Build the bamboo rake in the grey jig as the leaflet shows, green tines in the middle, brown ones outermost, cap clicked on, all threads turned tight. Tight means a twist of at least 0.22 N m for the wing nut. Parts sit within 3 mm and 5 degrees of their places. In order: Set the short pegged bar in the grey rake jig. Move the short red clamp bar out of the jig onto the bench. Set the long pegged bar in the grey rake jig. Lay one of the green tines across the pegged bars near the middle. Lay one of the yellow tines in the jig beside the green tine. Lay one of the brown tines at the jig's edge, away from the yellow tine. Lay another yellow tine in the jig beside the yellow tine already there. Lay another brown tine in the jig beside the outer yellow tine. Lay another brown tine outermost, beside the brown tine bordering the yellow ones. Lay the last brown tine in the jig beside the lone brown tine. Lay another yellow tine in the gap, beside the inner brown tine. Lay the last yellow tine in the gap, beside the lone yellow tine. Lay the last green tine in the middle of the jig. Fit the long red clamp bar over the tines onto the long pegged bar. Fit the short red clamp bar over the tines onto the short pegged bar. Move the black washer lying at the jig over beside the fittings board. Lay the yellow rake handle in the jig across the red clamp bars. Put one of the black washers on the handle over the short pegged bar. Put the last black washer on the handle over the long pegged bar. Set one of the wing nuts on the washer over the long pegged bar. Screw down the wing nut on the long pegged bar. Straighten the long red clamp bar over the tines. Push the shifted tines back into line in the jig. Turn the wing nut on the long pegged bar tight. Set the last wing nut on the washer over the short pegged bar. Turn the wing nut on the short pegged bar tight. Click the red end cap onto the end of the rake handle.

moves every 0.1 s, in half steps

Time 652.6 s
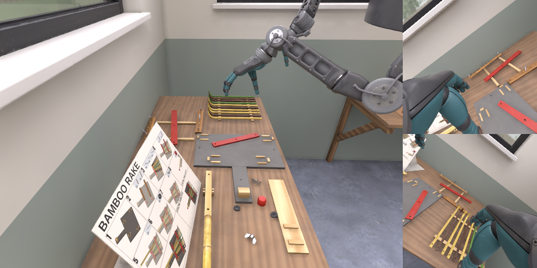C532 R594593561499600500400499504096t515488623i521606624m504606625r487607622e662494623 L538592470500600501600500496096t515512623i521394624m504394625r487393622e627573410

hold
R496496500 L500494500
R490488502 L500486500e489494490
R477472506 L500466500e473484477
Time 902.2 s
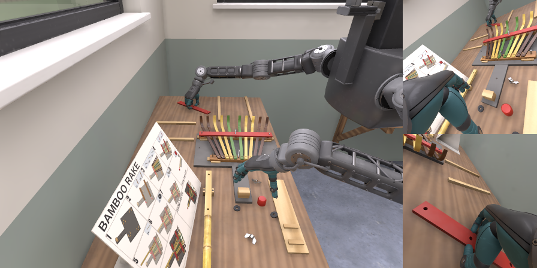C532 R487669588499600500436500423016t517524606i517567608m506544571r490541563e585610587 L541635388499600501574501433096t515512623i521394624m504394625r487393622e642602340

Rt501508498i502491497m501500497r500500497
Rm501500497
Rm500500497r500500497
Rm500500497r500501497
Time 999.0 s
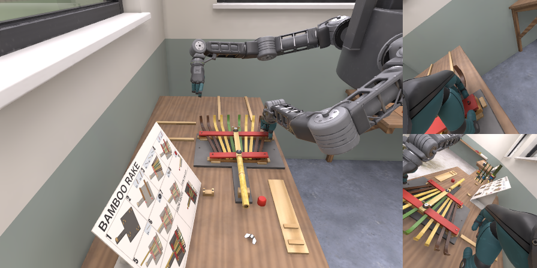C532 R498620525500600500496500400025t516519606i516575608m506543574r490540566e582576567 L579659495502600501495501400016t517475607i517433608m507456567r490459559e585586385

Lm500500497r500499498
hold
Lm500499498r500499499
L501500503
hold
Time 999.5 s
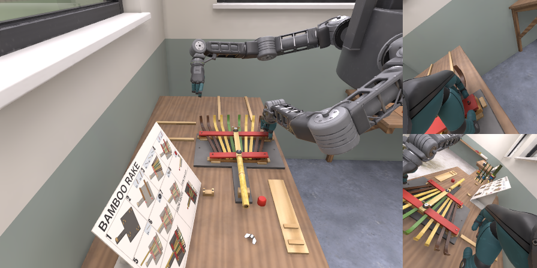C532 R498620525500600500496500400025t516519606i516575608m506543574r490540566e582576567 L579659496502600501495501400016t517475607i517433608m507456563r490458556e585586385

L500500504
L500502504
L500502504
L500504504
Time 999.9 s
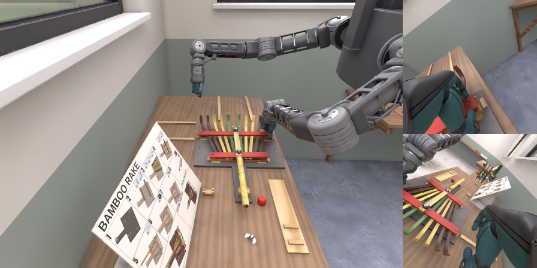C532 R498620525500600500496500400025t516519606i516575608m506543574r490540566e582576567 L579660496502600501495501400016t517475607i517433608m507455563r490458556e584586386

L501506503
L501508503
L502510501
L502510501
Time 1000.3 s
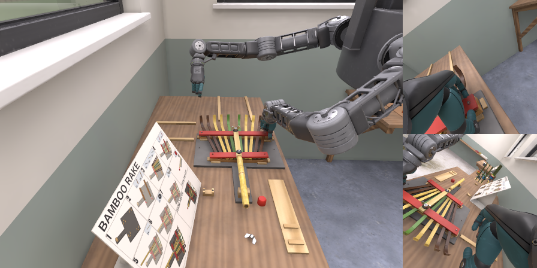C532 R498620525500600500496500400025t516519606i516575608m506543574r490540566e582576567 L579660497502600501495501400016t517475606i517434607m507455563r490458556e584586386

L500510500
hold
hold
L502504501
L502500501
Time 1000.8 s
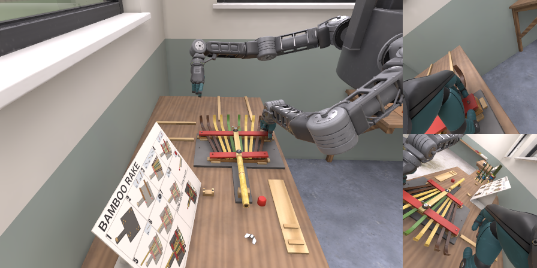C532 R498621525500600500496500400025t516519606i516575608m506543574r490540566e582576567 L579660497502600501495501400015t517475606i517433607m507455563r490458556e584587386

L501500503
hold
hold
L501504503
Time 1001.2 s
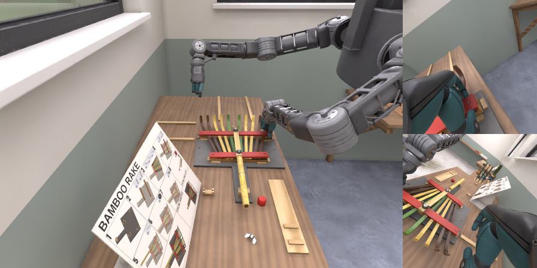C532 R498620525500600500496500400025t516519606i516575608m506543574r490540566e582576567 L579660497502600501495501400016t517475606i517433607m507455563r490458556e584586386

L501506503
L501504503
L500504500
L500504500
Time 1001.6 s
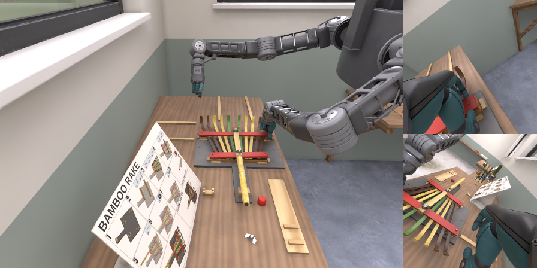C532 R498620525500600500496500400025t516519606i516575608m506543574r490540566e582576567 L579661497502600501495501400016t517475607i517433608m507455563r490458556e584587387

hold
L500502500
hold
hold
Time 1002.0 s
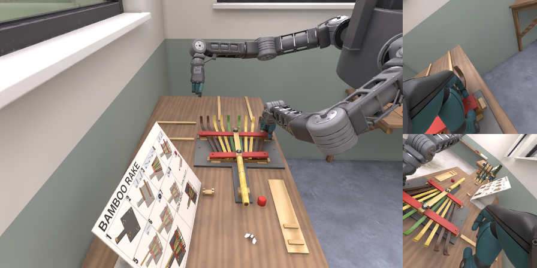C532 R498620525500600500496500400025t516519606i516575608m506543574r490540566e582576567 L579661497502600501495501400016t517475606i517433608m507455563r490458556e585587387

hold
L500500500
Lt500495498i501506498
Lt500498499i500502499
Lt500501500i500499500
Lt500504501i500497500
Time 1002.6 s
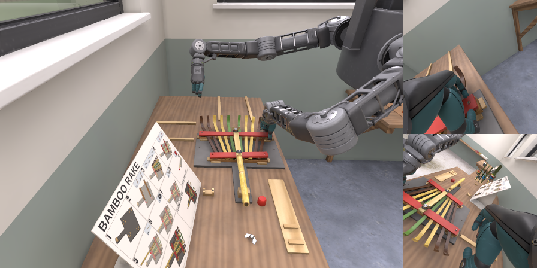C532 R498620525500600500496500400025t516519606i516575608m506543574r490540566e582576567 L579661497502600501495501400017t517475606i517432608m507455563r490458556e585587387

Lt499506501i499496500
Lt498508501i499493499m500501505r500501504
Lt499503499i499495499m500500506r500502506
Lm500500506r500502506
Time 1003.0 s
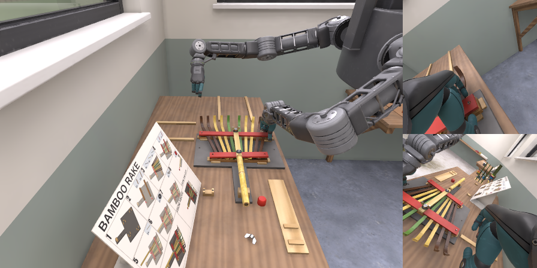C532 R498620525500600500496500400025t516519606i516575608m506543574r490540566e582576567 L579661497502600501495501400027t516483607i516425608m507456567r490459560e585587387

Lm500500506r500501505
Lr500500504
L500498500m500500503
L500490500i500501500
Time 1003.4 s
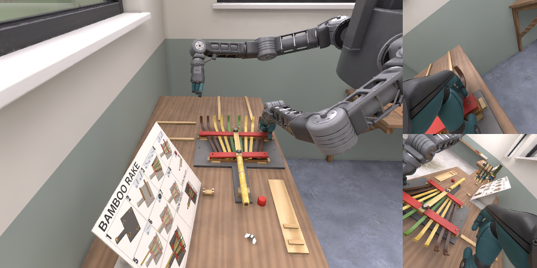C532 R498620525500600500496500400025t516519606i516575608m506543574r490540566e582576567 L579661497502600501495501400026t516482606i516424607m507456573r490460566e584587387

L500480500
L500474500m500500501
L498472499t499505503i499494504
L493474492t499509511i498485516
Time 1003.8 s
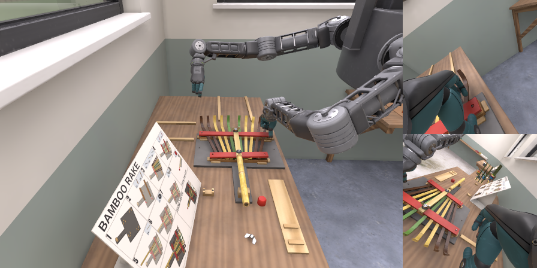C532 R498620525500600500496500400025t516519606i516575608m506543574r490540566e582576567 L579657497502600501495501400028t516483607i516424609m507456574r490460566e584585386

L489476481t499515517i499487517
L483478462501500498500e504472466
L479478449503500499500t501508506i501496503
L478482442506498501500
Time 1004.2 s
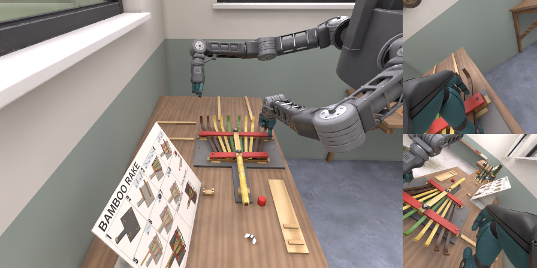C532 R498621525500600500496500400025t516519606i516575608m506543574r490540566e582576567 L576652490502600501495502400050t515498624i515409626m507456574r490460566e585580380

L482488444508498502500
L483496444507500499500t499501500
L483496446507500499500
L481496445506500501500
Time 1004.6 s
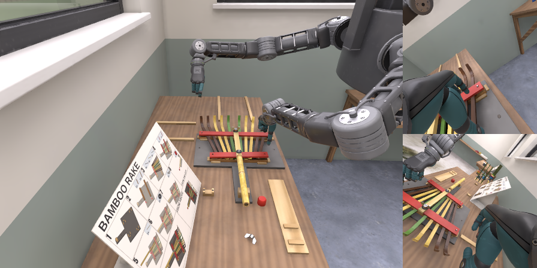C532 R498620525500600500496500400025t516519606i516575608m506543574r490540566e582576567 L572650479502600507496507400053t515499624i515407626m507456574r490460566e591578369

L482494444508500502500
L482494444509500500500
L482496444507500499500
L482496444506500501500
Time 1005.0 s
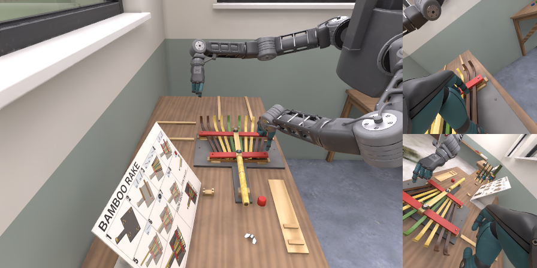C532 R498620525500600500496500400025t516519606i516575608m506543574r490540566e582576567 L568649468502599513496513401053t515500624i515407626m507456574r490460566e599576360

L481494445506498501500
L483496444507498499500
L483498446509500500500e532490473
L484506452508500502500
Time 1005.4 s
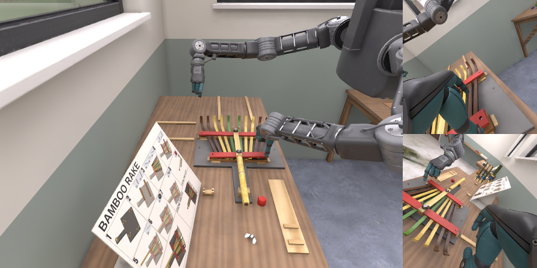C532 R498621525500600500496500400025t516519606i516575608m506543574r490540566e582576567 L564648456501598518497518402053t515500624i515407626m507456574r490460566e606574354

L485516459
L492528476503500499500
L497532492
L502530501
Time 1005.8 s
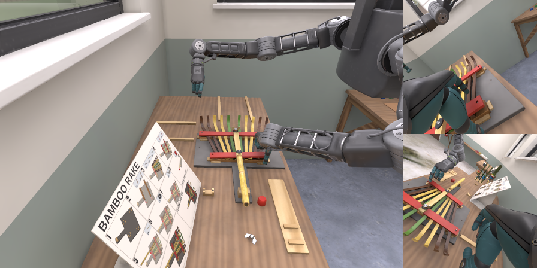C532 R498620525500600500496500400025t516519606i516575608m506543574r490540566e582576567 L562653451501598521497521402053t515500624i515407626m507456574r490460566e609576353

L500524500
L500516500
hold
hold
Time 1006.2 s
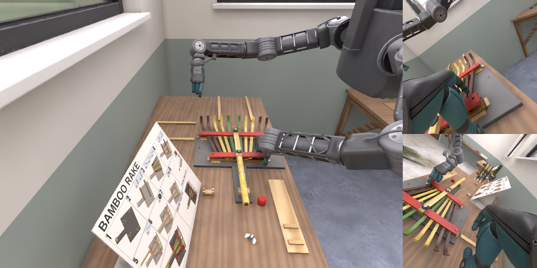C532 R498620525500600500496500400025t516519606i516575608m506543574r490540566e582576567 L562656451501598521497521402053t515500624i515407626m507456574r490460566e608578353

hold
L500504500
L500508500
L500512500
L500512500
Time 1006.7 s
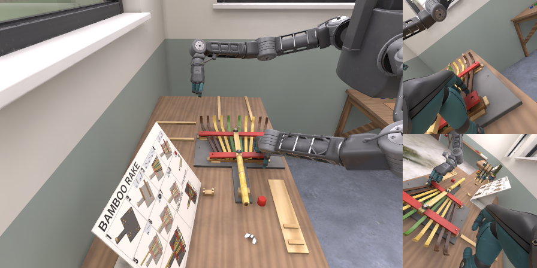C532 R498620525500600500496500400025t516519606i516575608m506543574r490540566e582576567 L562658451501598521497521402053t515500624i515407626m507456574r490460566e608578354

L499508502
hold
L499500502
L499500502
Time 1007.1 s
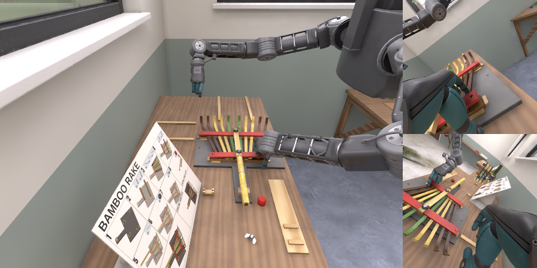C532 R498620525500600500496500400025t516519606i516575608m506543574r490540566e582576567 L562658451501598521497521402053t515500624i515407626m507456574r490460566e608579354

L500500504
L498502504
Li499500499
hold
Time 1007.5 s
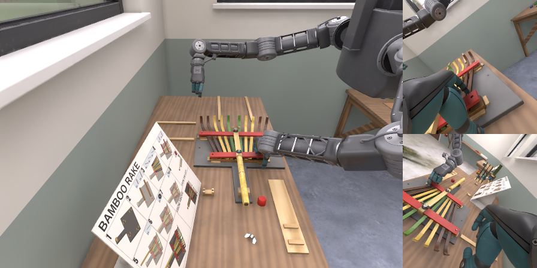C532 R498620525500600500496500400025t516519606i516575608m506543574r490540566e582576567 L561659452501598521497521402053t515500624i515407625m507456574r490460566e608579354

L500500500
hold
Li501500501
hold
hold
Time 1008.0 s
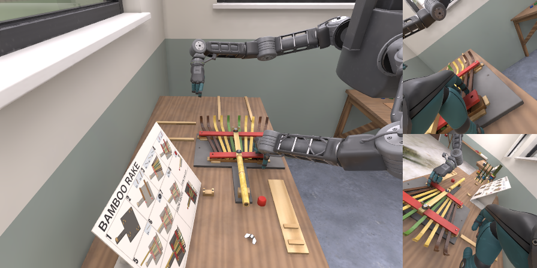C532 R498620525500600500496500400025t516519606i516575608m506543574r490540566e582576567 L561659452501598521497521402054t515500624i515406626m507456574r490460566e608579355

L500502500
L500504500
L500506500
L500506500
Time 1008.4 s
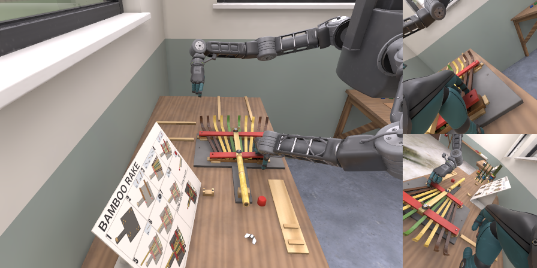C532 R498620525500600500496500400025t516519606i516575608m506543574r490540566e582576567 L561659452501598521497521402054t515500624i515406626m507456574r490460566e608579355

hold
hold
L500494500
L500484500
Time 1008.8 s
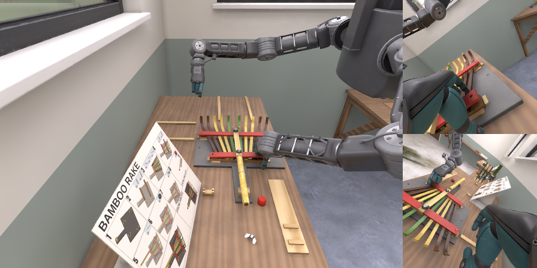C532 R498620525500600500496500400025t516519606i516575608m506543574r490540566e582576567 L561659452501598521497521402054t515500624i515406626m507456574r490460566e608579355

L489480499
L476482499
L464488500
L459494501e478500516
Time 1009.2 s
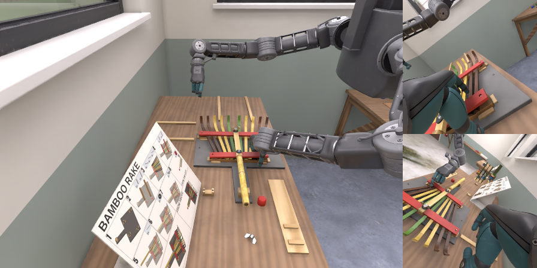C532 R498620525500600500496500400025t516519606i516575608m506543574r490540566e582576567 L556656452501598521497521402053t515500624i515406626m507456574r490460566e606579355

L463502502e478500516
L471506499
L485506499
hold
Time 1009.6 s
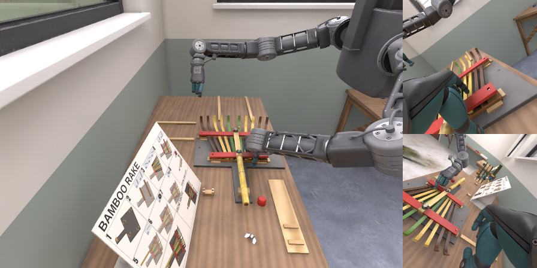C532 R498621525500600500496500400025t516519606i516575608m506543574r490540566e582576567 L551656452501598521497521402053t515500624i515406626m507456574r490460566e603579358

hold
L500506500
L498512499
L498514499
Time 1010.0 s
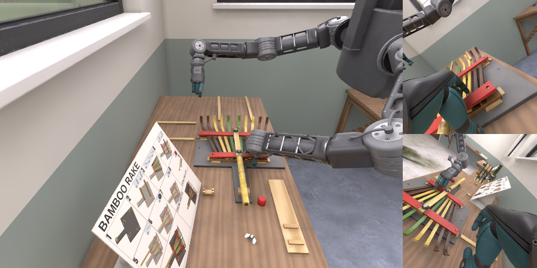C532 R498620525500600500496500400025t516519606i516575608m506543574r490540566e582576567 L551658452501598521497521402053t515500624i515406626m507456574r490460566e603580358

L499512502
hold
hold
L503504504i499501500
hold
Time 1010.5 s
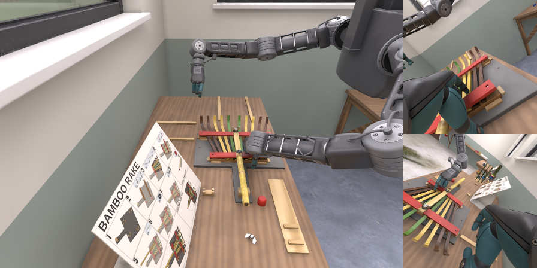C532 R498620525500600500496500400025t516519606i516575608m506543574r490540566e582576567 L551658452501598521497521402054t515500624i515406626m507456574r490460566e603581359

L504504505
hold
hold
hold
Li501501499
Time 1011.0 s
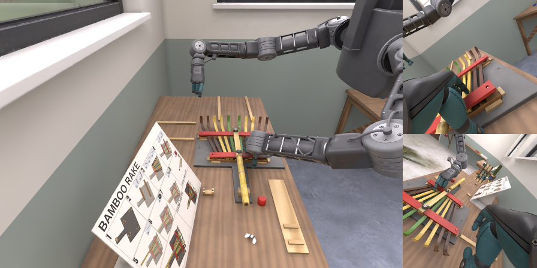C532 R498620525500600500496500400025t516519606i516575608m506543574r490540566e582576567 L551658452501598521497521402053t515500624i514407626m507456574r490460566e603581359

hold
L504504502
hold
Li501501501
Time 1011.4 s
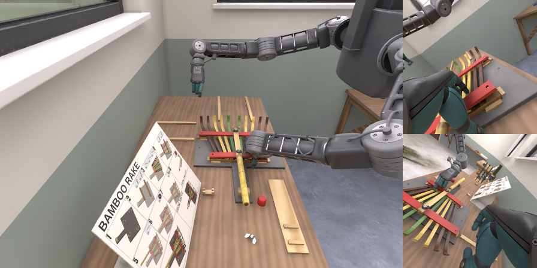C532 R498620525500600500496500400025t516519606i516575608m506543574r490540566e582576567 L551659453501598521497521402053t515500624i515406624m507456574r490460566e603581359

L502506501
L502508501
L504510502
L504512502
Li500502501
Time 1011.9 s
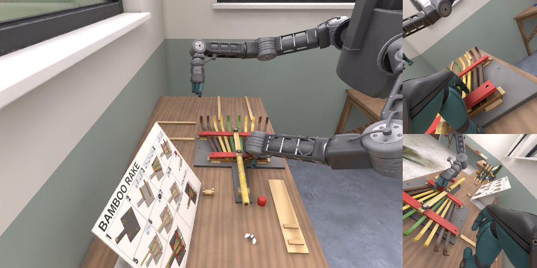C532 R498620525500600500496500400025t516519606i516575608m506543574r490540566e582576567 L551659453501598522497522403054t515500624i515405625m507456574r490460566e603581359

L505510503
L507510504
L507510504i500504501
L507510504i500504501
